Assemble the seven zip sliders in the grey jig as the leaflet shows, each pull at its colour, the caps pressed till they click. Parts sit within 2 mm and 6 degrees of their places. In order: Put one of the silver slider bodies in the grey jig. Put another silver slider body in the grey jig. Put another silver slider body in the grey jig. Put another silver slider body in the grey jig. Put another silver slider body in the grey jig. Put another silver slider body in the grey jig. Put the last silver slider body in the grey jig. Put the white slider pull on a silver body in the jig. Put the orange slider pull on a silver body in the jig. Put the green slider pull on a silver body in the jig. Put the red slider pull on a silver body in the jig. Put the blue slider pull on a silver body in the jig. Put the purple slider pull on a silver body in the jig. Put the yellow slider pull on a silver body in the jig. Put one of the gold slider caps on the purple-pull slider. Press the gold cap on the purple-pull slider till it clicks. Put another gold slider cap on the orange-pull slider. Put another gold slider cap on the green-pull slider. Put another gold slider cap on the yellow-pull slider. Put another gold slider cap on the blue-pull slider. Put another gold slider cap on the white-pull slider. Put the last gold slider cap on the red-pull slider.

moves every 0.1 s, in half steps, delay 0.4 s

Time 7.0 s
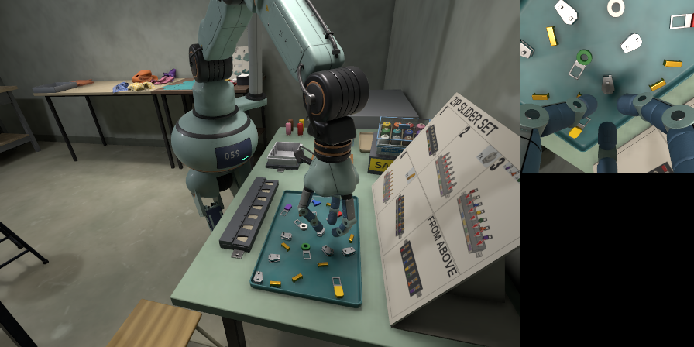C529 R526588352501600500600499501022t500481646i516509647m484509647e493477418

R500540500500498500500
R500532500
R500516500
R500506500
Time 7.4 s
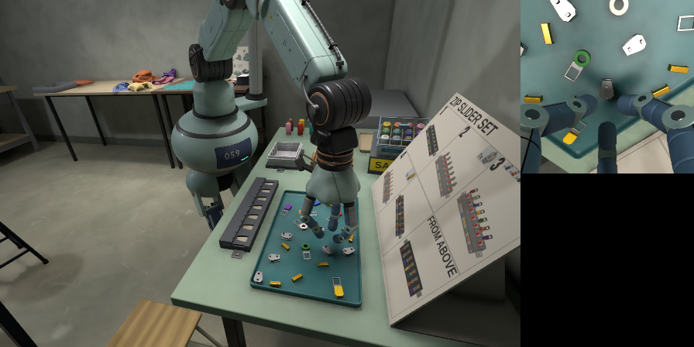C529 R526593352500600499600500505022t500481646i516509647m484509647e495480417

hold
hold
R500508500
R498518499
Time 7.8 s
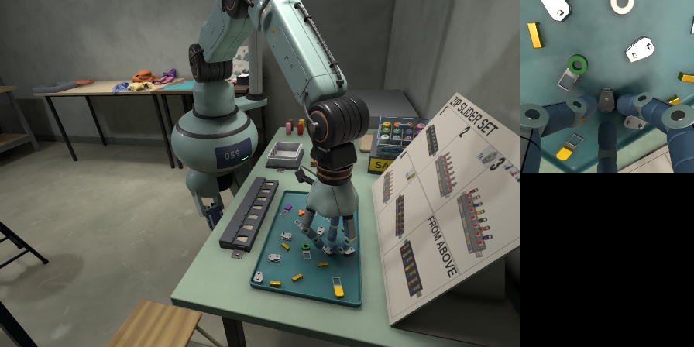C529 R526599352500600499600500506022t500481646i516509647m484509647e496484415

R498522499
R500518500
R500512500
hold
R500502500
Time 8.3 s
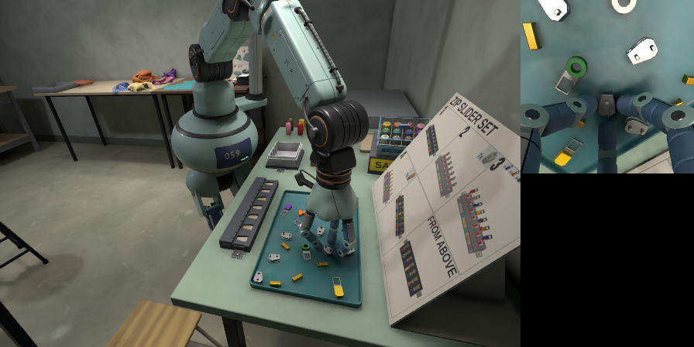C529 R526601352500600499600500506022t500481646i516509647m484509647e496485415

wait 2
Rt500505500i496498500m504498500
R500502500500502500500
hold
Rt500501500i499500500m501499500
Rt500503498i495497497m505497497
